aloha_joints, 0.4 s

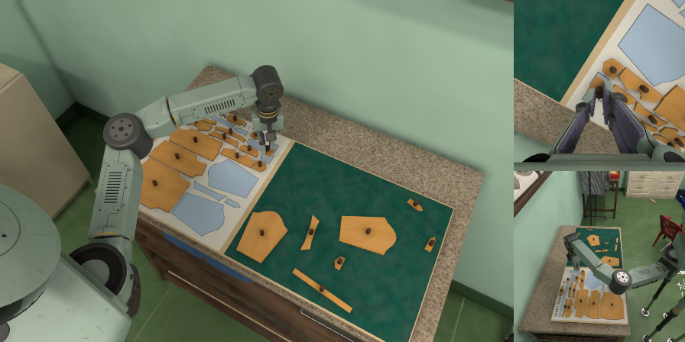R joints -42 100 84 80 81 98 98, 808 5 76, 0 0 -100, -66 75 0, 11. Torso joints 619. Base. Camera 209 -412 1042, 44 33 -84, 59 -81 -2
[-0.726, 1.753, 1.461, 1.404, 1.406, 1.706, 1.716, 0.09, 0.619, 0.000, 0.000, 0.000]

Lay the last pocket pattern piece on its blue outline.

[-0.729, 1.748, 1.466, 1.405, 1.412, 1.702, 1.745, 0.00, 0.619, 0.000, 0.000, 0.000]
